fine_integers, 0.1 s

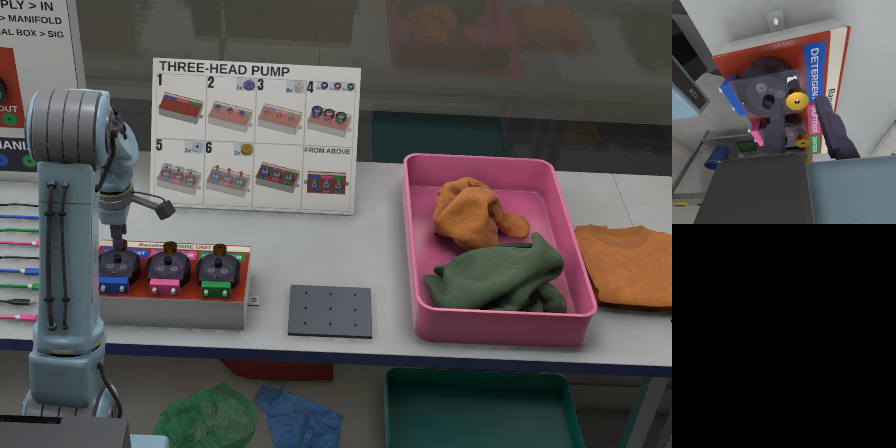R 470 14 131, 0 0 -100, 100 3 0, 32. Camera -809 -322 1177, 79 -3 -61, 1 -100 5
46987,1416,13114,-21825,-22597,-14,3175

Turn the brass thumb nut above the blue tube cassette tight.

47134,826,13158,-16314,-26849,-12,3174
